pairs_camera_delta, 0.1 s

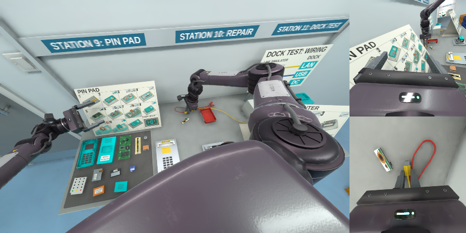R 92 -36 835, -13 59 79, -32 -79 53, 15. L -397 -22 592, 81 -45 39, 55 81 -20, 110. Base. Camera 691, 0 -56 -83

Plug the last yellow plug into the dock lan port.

R: position x=+6 y=-19 z=-30 rotation rx=+0.5 ry=+1.2 rz=+1.9 grip=-15 | L: position x=+0 y=+0 z=+0 rotation rx=+0.0 ry=-0.1 rz=+0.0 | base forward=+0 left=+0 turn_left=+0.0
